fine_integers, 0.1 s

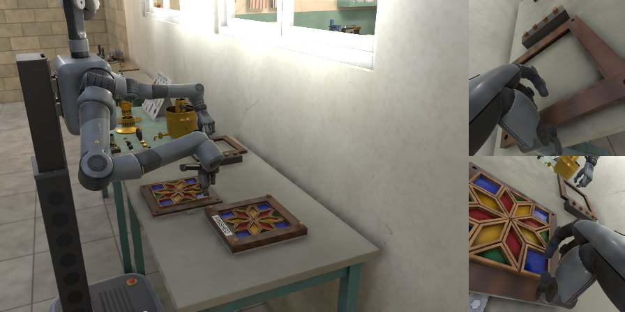R 370 -317 867, 2 8 -100, 34 94 8, 11, tips 17 28 107, 26 65 109, 6 44 70, -13 40 63. L 628 294 848, 1 -2 -100, -14 99 -2, 28, tips 17 -16 108, 27 -77 109, 6 -44 75, -13 -40 67. Base. Camera -137 -1606 1547, 41 84 -37, 90 -44 -2
37025,-31686,86747,5400,30888,1219,1061,1713,2767,10742,2563,6521,10878,560,4434,7015,-1316,4004,6328,62805,29414,84760,-2180,31272,-378,2765,1692,-1602,10791,2671,-7667,10874,560,-4368,7460,-1310,-4016,6667,0,0,0

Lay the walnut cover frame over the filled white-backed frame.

39190,-28468,89834,5270,30863,1096,2746,1713,1567,10742,2622,7684,10945,560,4416,7361,-1316,4004,6628,62809,29429,84753,-2181,31270,-382,2739,1696,-1580,10797,2628,-7648,10868,560,-4369,7472,-1328,-4008,6619,0,0,0
